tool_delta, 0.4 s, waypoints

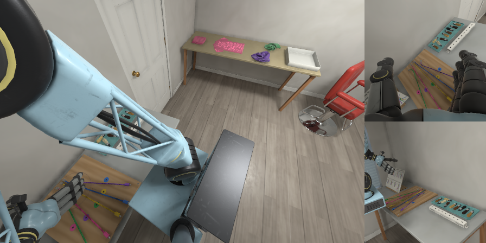R -495 541 57, -48 57 67, 88 33 35, 152, tips 0 -92 176, 30 90 178, 0 90 178, -30 90 178. Base. Camera 969, 0 82 57, 100 0 0

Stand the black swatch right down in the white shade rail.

R502501503498500503500t500503500i500497500m500497500r500497500 B500500500
